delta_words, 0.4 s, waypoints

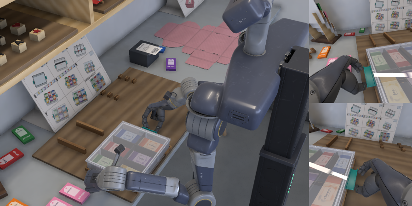R -13 1140 1289, -27 87 -41, -77 6 63, 36, tips 12 22 124, 22 72 125, 7 73 125, -10 41 66, -21 39 60. L -177 1141 999, 22 87 45, 94 -6 -33, 37, tips 12 -21 124, 23 -73 125, 6 -73 125, -10 -41 66, -21 -39 60. Base. Camera 1188, 0 62 79, 100 0 0

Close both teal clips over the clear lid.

R left 5 up 21 near 10 tipaway 0 open 3t506498500i502502500m500501501r500500500l500500500 L right 5 up 20 away 9 tipaway 0 open 1t506501500i502500501m500499500r500500500l500500500 B500500500
